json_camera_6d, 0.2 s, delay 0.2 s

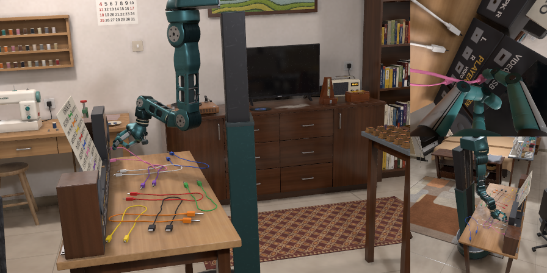R -398 52 2086, -76 65 -2, -61 -73 -31, 25, tips 0 30 107, 15 9 151, -13 8 149. Base. Camera 628, -5 -97 -23
{"arm": {"position": [-0.398, 0.052, 2.086], "rotation": [0.216, 0.219, -0.952, -0.612, -0.730, -0.306], "gripper": 0.025, "thumb": [0.000, 0.030, 0.107], "index": [0.015, 0.009, 0.151], "middle": [-0.013, 0.008, 0.149]}, "base": [0.000, 0.000, 0.000]}

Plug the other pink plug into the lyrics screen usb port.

{"arm": {"position": [-0.410, 0.055, 2.084], "rotation": [0.217, 0.220, -0.951, -0.620, -0.721, -0.308], "gripper": 0.011, "thumb": [0.000, 0.029, 0.106], "index": [-0.003, -0.002, 0.139], "middle": [0.004, -0.002, 0.138]}, "base": [0.000, 0.000, -0.001]}
